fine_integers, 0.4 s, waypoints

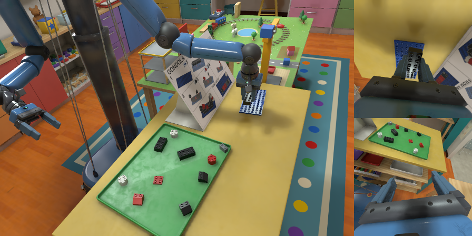R 417 -38 159, 33 78 -53, 92 -15 35, 94. L 175 736 77, -17 7 -98, -37 -93 0, 31. Base. Camera 1035 551 709, -76 -12 -64, -6 99 -12
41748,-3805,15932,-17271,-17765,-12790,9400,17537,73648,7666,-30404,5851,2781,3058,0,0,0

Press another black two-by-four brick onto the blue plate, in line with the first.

41758,-3810,15919,-17275,-17766,-12789,9400,13802,74533,5749,-30606,4931,2766,21,-5,-2,-1
